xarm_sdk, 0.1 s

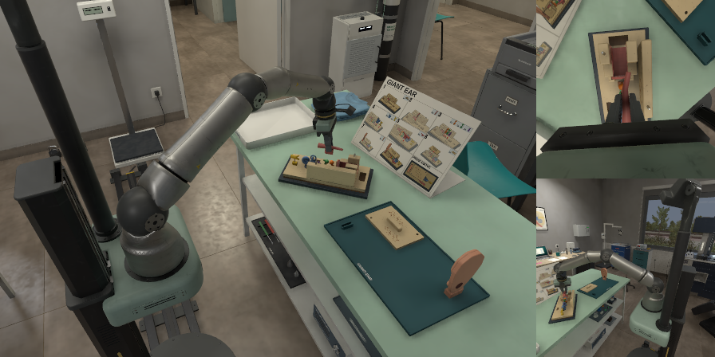R 699 224 146, 12 -12 -98, -69 -73 1, 13. Base. Camera 47 -720 920, 31 71 -63, 91 -42 -2
arm.set_servo_cartesian([698.9, 224.3, 146.1, 179.6, -10.0, -43.3])
arm.set_gripper_position(101)
base.move(0.0, 0.0, 0.0)

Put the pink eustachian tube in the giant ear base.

arm.set_servo_cartesian([697.5, 278.2, 129.1, 180.1, -10.0, -45.9])
arm.set_gripper_position(0)
